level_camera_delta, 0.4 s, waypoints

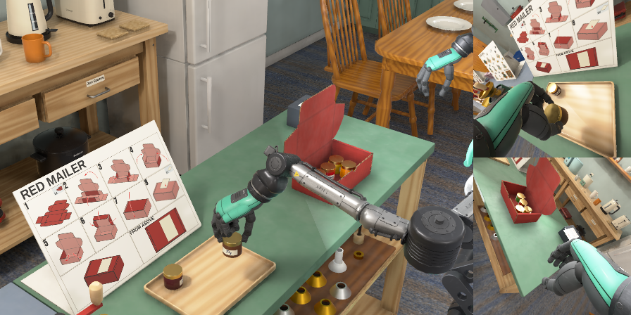R 615 789 1766, 0 100 0, -100 0 6, 31, tips 15 24 125, 21 70 125, 4 70 125, -12 70 121, -27 72 109. L 1 856 1116, 0 100 -1, 100 0 2, 23, tips 15 -20 124, 14 -72 125, 6 -45 63, -10 -43 56, -22 -41 51. Base. Camera 1805, 1 50 86, 100 -1 0

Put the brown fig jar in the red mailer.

R500500500500500500499t500500500r500499500l500500500 L591496628500556499485t501483497i503517497m500500500r500500500l500500500 B500500500
